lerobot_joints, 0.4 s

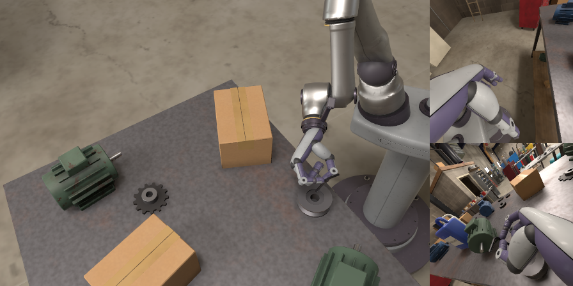R joints 7 11 142 -16 -43 70, 518 -258 115, 61 74 -30, 75 -65 -9, 0, tips 17 42 113, 24 56 113, 6 32 78, -11 28 70. L joints -50 23 72 141 -105 -44, 358 6 268, 27 -29 -92, -10 -96 27, 106, tips 17 12 136, 28 -115 137, 6 -116 138, -18 -116 134. Camera 1057 -247 944, -54 -30 -78, -38 92 -9
{"right_j1.pos": 6.6, "right_j2.pos": 10.7, "right_j3.pos": 141.9, "right_j4.pos": -16.1, "right_j5.pos": -43.3, "right_j6.pos": 70.4, "right_grip.pos": 0, "right_thumb_x.pos": 17.1, "right_thumb_y.pos": 41.8, "right_thumb_z.pos": 112.9, "right_index_x.pos": 23.6, "right_index_y.pos": 56.4, "right_index_z.pos": 113.1, "right_middle_x.pos": 5.5, "right_middle_y.pos": 31.8, "right_middle_z.pos": 78.2, "right_ring_x.pos": -11.0, "right_ring_y.pos": 27.9, "right_ring_z.pos": 70.3, "left_j1.pos": -50.5, "left_j2.pos": 22.6, "left_j3.pos": 72.3, "left_j4.pos": 140.8, "left_j5.pos": -104.5, "left_j6.pos": -44.1, "left_grip.pos": 100, "left_thumb_x.pos": 16.5, "left_thumb_y.pos": 12.1, "left_thumb_z.pos": 135.8, "left_index_x.pos": 28.4, "left_index_y.pos": -114.9, "left_index_z.pos": 137.3, "left_middle_x.pos": 5.5, "left_middle_y.pos": -115.6, "left_middle_z.pos": 137.8, "left_ring_x.pos": -17.6, "left_ring_y.pos": -116.1, "left_ring_z.pos": 133.8}

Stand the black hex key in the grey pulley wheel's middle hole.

{"right_j1.pos": 6.9, "right_j2.pos": 13.9, "right_j3.pos": 141.8, "right_j4.pos": -14.6, "right_j5.pos": -45.8, "right_j6.pos": 68.5, "right_grip.pos": 0, "right_thumb_x.pos": 17.3, "right_thumb_y.pos": 46.2, "right_thumb_z.pos": 109.5, "right_index_x.pos": 23.6, "right_index_y.pos": 53.1, "right_index_z.pos": 110.6, "right_middle_x.pos": 5.5, "right_middle_y.pos": 31.8, "right_middle_z.pos": 78.6, "right_ring_x.pos": -10.9, "right_ring_y.pos": 28.1, "right_ring_z.pos": 69.9, "left_j1.pos": -50.5, "left_j2.pos": 22.6, "left_j3.pos": 72.3, "left_j4.pos": 140.8, "left_j5.pos": -104.5, "left_j6.pos": -44.1, "left_grip.pos": 100, "left_thumb_x.pos": 16.5, "left_thumb_y.pos": 12.1, "left_thumb_z.pos": 135.8, "left_index_x.pos": 28.4, "left_index_y.pos": -114.9, "left_index_z.pos": 137.3, "left_middle_x.pos": 5.5, "left_middle_y.pos": -115.6, "left_middle_z.pos": 137.8, "left_ring_x.pos": -17.6, "left_ring_y.pos": -116.1, "left_ring_z.pos": 133.8}
